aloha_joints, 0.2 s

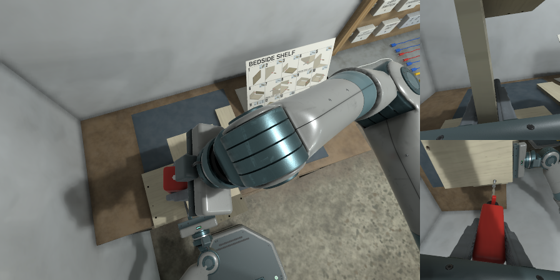R joints 91 11 -64 114 87 -87 28, 478 138 1379, 14 48 -87, -97 25 -1, 42. L joints -1 28 -55 115 105 59 89, 526 133 1030, 100 0 1, 0 -100 -1, 18. Torso joints 929. Base. Camera 394 89 1810, 33 -11 -94, -32 -95 0
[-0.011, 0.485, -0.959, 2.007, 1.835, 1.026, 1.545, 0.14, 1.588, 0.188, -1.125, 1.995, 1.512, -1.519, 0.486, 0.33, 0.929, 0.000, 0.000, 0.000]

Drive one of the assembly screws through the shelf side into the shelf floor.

[-0.011, 0.482, -0.957, 2.015, 1.852, 1.030, 1.531, 0.00, 1.569, 0.185, -1.143, 1.995, 1.496, -1.514, 0.486, 0.25, 0.928, 0.000, 0.000, 0.000]
